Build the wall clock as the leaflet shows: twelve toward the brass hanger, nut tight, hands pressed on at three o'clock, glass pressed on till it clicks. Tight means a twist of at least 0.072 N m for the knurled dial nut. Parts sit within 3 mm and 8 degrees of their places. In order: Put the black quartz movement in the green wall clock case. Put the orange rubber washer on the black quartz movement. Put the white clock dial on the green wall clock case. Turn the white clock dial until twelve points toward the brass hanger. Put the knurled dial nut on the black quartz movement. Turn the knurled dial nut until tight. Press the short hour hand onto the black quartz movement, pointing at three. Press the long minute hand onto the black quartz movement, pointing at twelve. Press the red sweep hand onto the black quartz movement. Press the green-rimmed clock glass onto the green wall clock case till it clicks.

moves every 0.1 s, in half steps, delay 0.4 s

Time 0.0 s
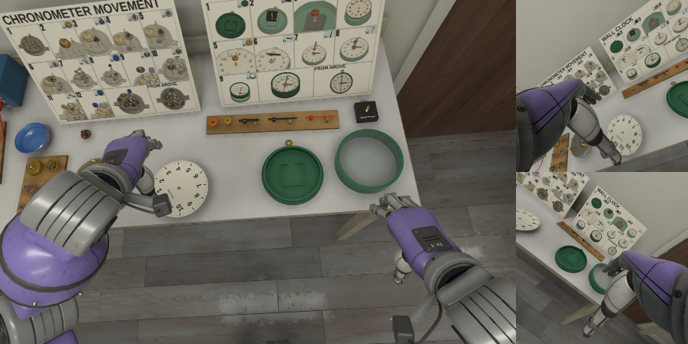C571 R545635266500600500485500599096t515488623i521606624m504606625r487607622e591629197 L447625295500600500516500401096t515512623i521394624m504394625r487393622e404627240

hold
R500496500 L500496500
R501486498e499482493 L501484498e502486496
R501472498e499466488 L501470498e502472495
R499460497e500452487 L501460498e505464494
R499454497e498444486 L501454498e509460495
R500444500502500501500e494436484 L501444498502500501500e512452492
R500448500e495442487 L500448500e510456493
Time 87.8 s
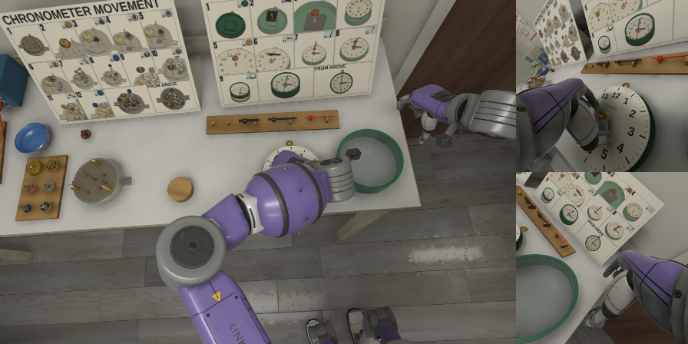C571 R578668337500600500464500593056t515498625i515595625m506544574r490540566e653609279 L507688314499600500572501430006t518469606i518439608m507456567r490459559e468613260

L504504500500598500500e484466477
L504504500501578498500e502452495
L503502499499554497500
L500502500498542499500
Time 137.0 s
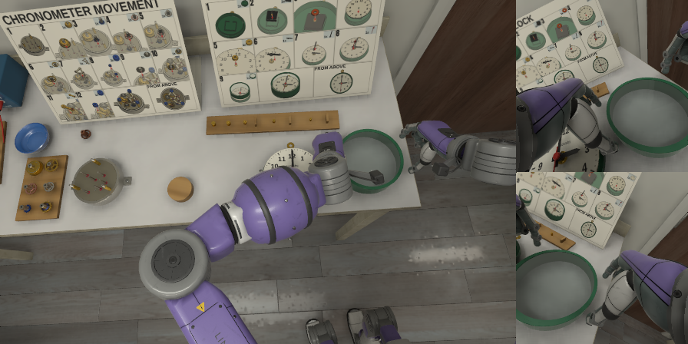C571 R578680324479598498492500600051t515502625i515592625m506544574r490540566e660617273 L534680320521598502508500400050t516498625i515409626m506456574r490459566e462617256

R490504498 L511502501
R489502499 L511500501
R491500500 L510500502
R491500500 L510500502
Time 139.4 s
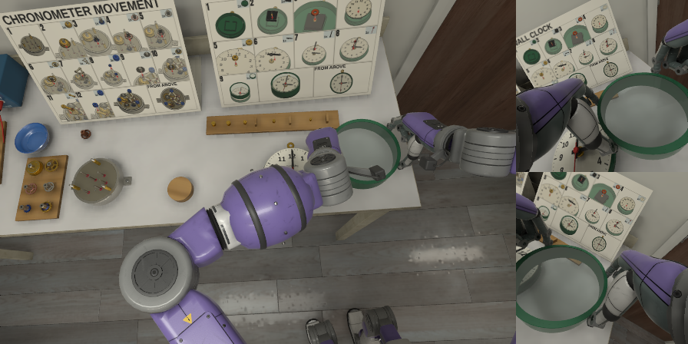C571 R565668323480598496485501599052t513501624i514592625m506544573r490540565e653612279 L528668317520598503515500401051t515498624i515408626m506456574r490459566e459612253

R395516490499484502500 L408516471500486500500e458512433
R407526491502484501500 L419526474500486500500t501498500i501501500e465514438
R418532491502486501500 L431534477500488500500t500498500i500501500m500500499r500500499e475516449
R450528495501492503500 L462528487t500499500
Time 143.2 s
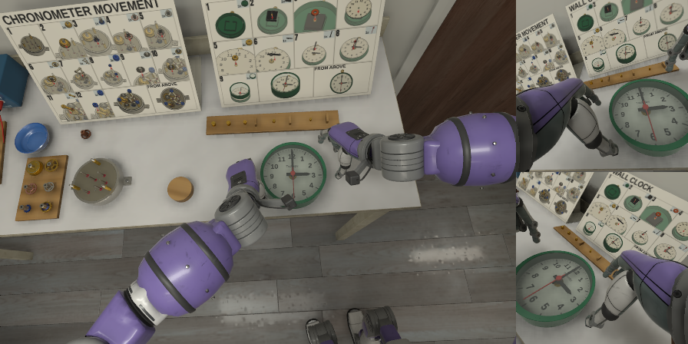C571 R531672319482598493464500593054t515499624i515594625m506544574r490540566e624612293 L487672304518598507535500406055t515501624i515406626m506456574r490459566e437612221

R575458457505500485500t500504494i500499496 L447456443493500516500t500497496i500503496m500500501
R548474471502500490500t500504501i500497501m500500499r500500499 L466472463t500497502i500506499m500500498r500499499
Rt499500500i500500499m501500500 L489492486t500500499i500501497m500500499r500500501
R502502501t500501498i500500499m500500501 Lt500498497i500501500r500501500
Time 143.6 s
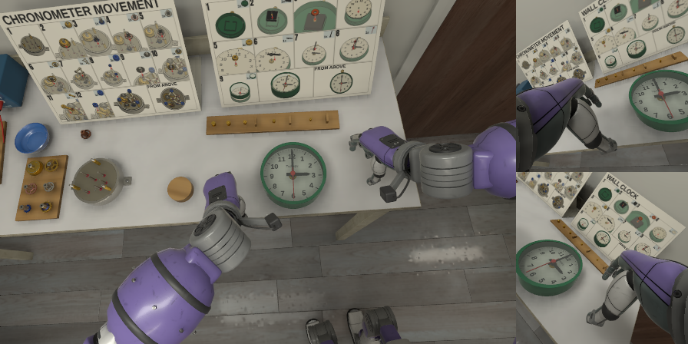C571 R548662310492600498464500593046t515504624i515587623m506543574r490540566e636604288 L476662291508600503535500406046t515495623i515411625m506456573r490460566e434610206

R499502502499500497500t499500496i500501498m500500501 Lt500495496i500502500m500500498r500500498
Rt499500497r500500501 Lt500500498i500500497m500500501r499500500
Rt500500498 Lt500499500i500501499m500500501r500499500
Rt500500499 Lt500498500i500502499m500500498r500500498
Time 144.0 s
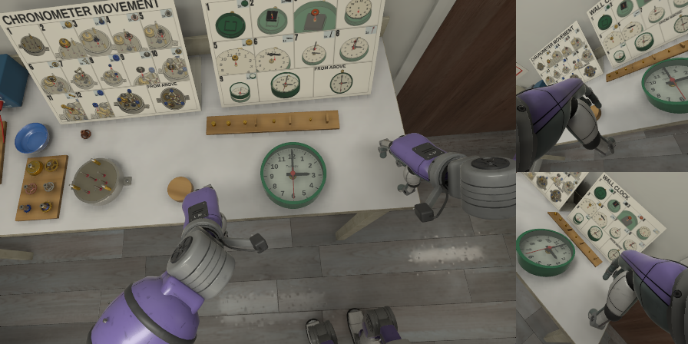C571 R558656304499600500464499593041t515508622i515584621m506544574r490540566e644601284 L468656282501600500535500406041t515492622i515415622m506456573r490459565e433610197

Li500503500
Lt500498499m500500497r500500497
Lm500500497r500500497
Lm500500497
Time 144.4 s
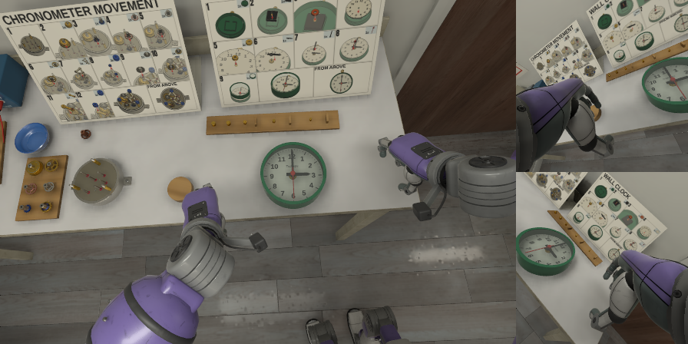C571 R558656304500600500464500593041t515508618i515585619m506544575r490540566e643601284 L468656283501600500535500406039t515490618i515416620m506456574r490460565e433610197

Lm500500497r500499498
Lm500500498r500499498
hold
hold
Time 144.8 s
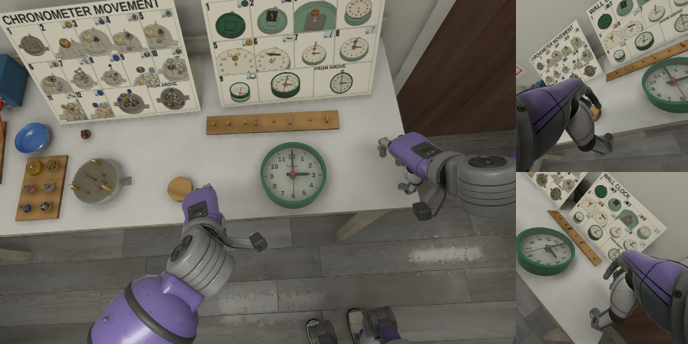C571 R558656304500600500464500593041t515508617i515585619m506544575r490540566e643601284 L468656283501600500535500406034t515487617i515419620m506456570r490459562e433610197

hold
hold
hold
hold
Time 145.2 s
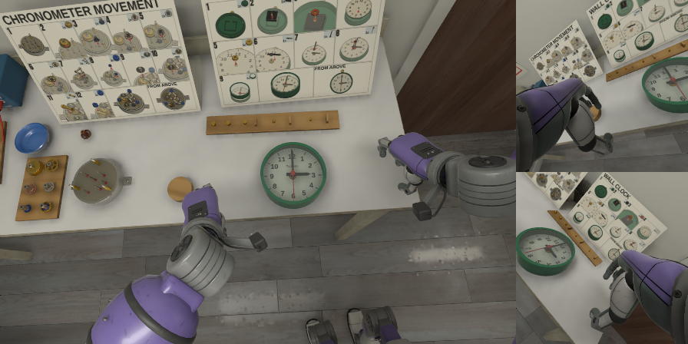C571 R558656304500600500464500593041t515508617i515585619m506544575r490540566e643601284 L468656283501600500535500406034t515487617i515419620m506456567r490459559e433610197

hold
hold
hold
hold
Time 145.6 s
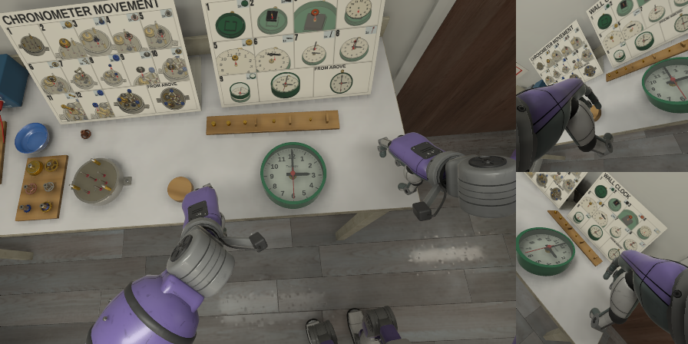C571 R558656304500600500464500593041t515508617i515585619m506544575r490540566e643601284 L468656283501600500535500406034t515487617i515419620m506456567r490459559e433610197

done
